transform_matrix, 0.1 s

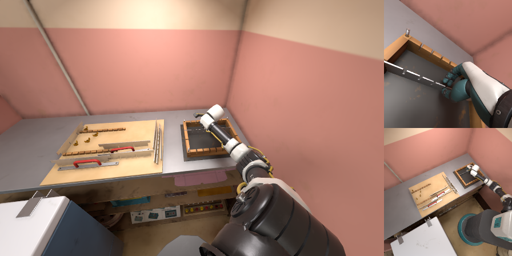R 466 -653 54, 0 -4 -100, 67 -74 3, 13, tips 14 33 124, 24 61 126, 7 61 125, -10 40 66, -21 40 59. Base. Head -45 38. Camera 66 -68 630, 53 -56 -64, -71 -70 2
matrix: 0.744 0.669 0.001 0.466 0.668 -0.743 -0.044 -0.653 -0.028 0.033 -0.999 0.054; gripper: 0.013; thumb: 0.014 0.033 0.124; index: 0.024 0.061 0.126; middle: 0.007 0.061 0.125; ring: -0.010 0.040 0.066; little: -0.021 0.040 0.059
base: 0.000 0.000 0.000
head: -0.794 0.665

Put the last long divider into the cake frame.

matrix: 0.744 0.668 0.002 0.467 0.668 -0.743 -0.044 -0.653 -0.028 0.034 -0.999 0.062; middle: 0.007 0.060 0.125; little: -0.021 0.039 0.059
